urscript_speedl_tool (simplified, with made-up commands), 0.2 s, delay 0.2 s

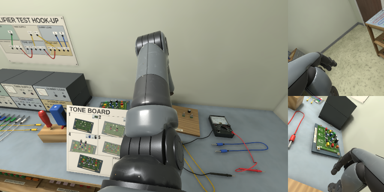R 14 535 678, -4 100 1, -89 -4 45, 9, tips 17 29 123, 25 64 125, 6 44 75, -13 40 67. L -531 223 -267, 0 100 0, 99 0 -12, 96, tips 17 13 122, 29 -106 123, 6 -107 125, -18 -107 121. Base. Head -83 35. Camera 607, 0 58 81, 100 0 0

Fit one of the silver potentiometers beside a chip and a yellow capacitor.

right: speedl(in_tool([-0.052, -0.221, -0.005, -0.02, -0.02, 0.14]), a=5)
right: rq_move(230)
right: set_thumb([0.000, 0.000, 0.000])
right: set_index([0.000, 0.000, 0.000])
right: set_middle([0.000, 0.000, 0.000])
right: set_ring([0.000, 0.000, 0.000])
left: speedl(in_tool([0.000, 0.000, 0.000, 0.00, 0.00, 0.00]), a=5)
left: rq_move(0)
left: set_thumb([0.000, 0.000, 0.000])
left: set_index([0.000, 0.000, 0.000])
left: set_middle([0.000, 0.000, 0.000])
left: set_ring([0.000, 0.000, 0.000])
set_base([0.000, 0.000, 0.00])
set_head([0.00, 0.00])
